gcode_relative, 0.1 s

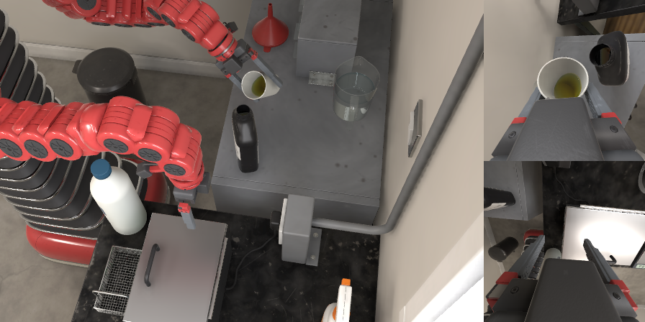R 622 -356 269, 0 0 -100, 0 -100 0, 80. L 720 -14 235, 68 -19 -71, -73 -27 -63, 63. Camera 855 -813 1351, -13 47 -88, 98 18 -5

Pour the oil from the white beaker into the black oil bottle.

T2 G91 G1 X-1.2 Y-3.2 Z0.1 A2.1 B-1.2 C0.0 S60.1
